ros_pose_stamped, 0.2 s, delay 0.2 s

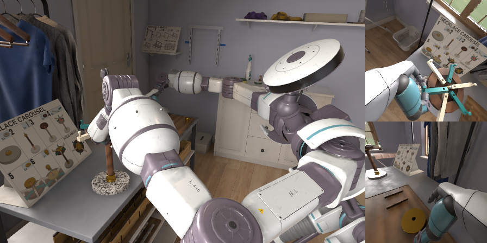R 732 -652 895, -16 47 -86, 94 34 1, 68, tips 22 -2 153, 22 119 155, 9 54 93. L 768 41 1082, -13 -78 -61, -71 -36 61, 0, tips 23 -42 133, 27 -71 136, 8 -55 79. Base. Camera 538 864 1469, 0 -93 -37, -100 -1 4
right_pose: {position: {x: 0.7318, y: -0.6520, z: 0.8951}, orientation: {x: -0.555, y: -0.790, z: -0.153, w: 0.211}}
right_gripper: {position: 0.0683}
right_thumb: {thumb_x: 0.0218, thumb_y: -0.0023, thumb_z: 0.1533}
right_index: {index_x: 0.0215, index_y: 0.1185, index_z: 0.1549}
right_middle: {middle_x: 0.0085, middle_y: 0.0542, middle_z: 0.0931}
left_pose: {position: {x: 0.7681, y: 0.0408, z: 1.0820}, orientation: {x: 0.816, y: -0.374, z: 0.113, w: 0.427}}
left_gripper: {position: 0.0004}
left_thumb: {thumb_x: 0.0234, thumb_y: -0.0425, thumb_z: 0.1326}
left_index: {index_x: 0.0269, index_y: -0.0714, index_z: 0.1356}
left_middle: {middle_x: 0.0085, middle_y: -0.0552, middle_z: 0.0788}
base: {forward: 0.0000, left: 0.0000, turn_left: 0.000}

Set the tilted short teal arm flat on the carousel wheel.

right_pose: {position: {x: 0.7316, y: -0.6521, z: 0.8953}, orientation: {x: -0.555, y: -0.790, z: -0.152, w: 0.211}}
right_thumb: {thumb_x: 0.0218, thumb_y: -0.0026, thumb_z: 0.1532}
right_index: {index_x: 0.0216, index_y: 0.1185, index_z: 0.1549}
right_middle: {middle_x: 0.0085, middle_y: 0.0542, middle_z: 0.0936}
left_pose: {position: {x: 0.7708, y: 0.0410, z: 1.0862}, orientation: {x: 0.833, y: -0.446, z: 0.155, w: 0.288}}
left_gripper: {position: 0.0000}
left_thumb: {thumb_x: 0.0255, thumb_y: -0.0550, thumb_z: 0.1271}
left_index: {index_x: 0.0292, index_y: -0.0586, index_z: 0.1286}
left_middle: {middle_x: 0.0085, middle_y: -0.0553, middle_z: 0.0787}
